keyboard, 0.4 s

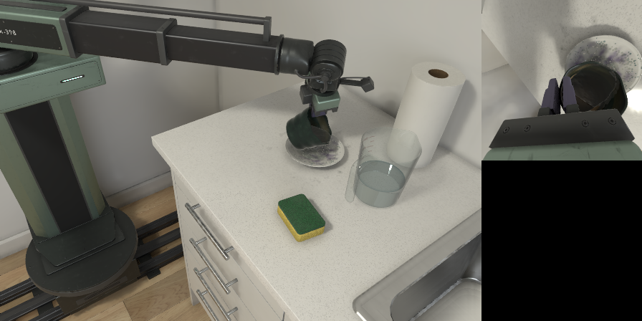R 193 542 817, 7 91 41, 19 39 -90, 9. Base. Camera 650, 0 66 75, 100 0 0

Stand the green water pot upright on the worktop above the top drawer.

> a22 r2 w8 k5 l13 x3
